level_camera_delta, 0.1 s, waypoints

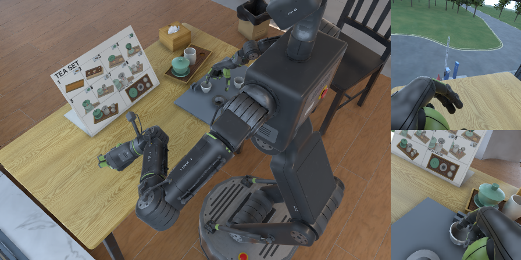R 109 1079 1114, -19 92 -33, -89 -1 47, 55, tips 15 -1 125, 15 95 126, 6 43 74, -10 40 66, -22 39 59. L -296 1003 682, -53 70 48, 67 0 74, 31, tips 15 -24 124, 24 -70 125, 6 -70 125, -10 -40 66, -21 -39 60. Base. Camera 1158, 1 78 62, 100 -1 0

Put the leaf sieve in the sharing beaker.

R516506465500483500500t500500500i500500500m500500499r499500500l500500500 L500500500500501500501t500500500i500500500m501500500r500500500l500500500 B500500500
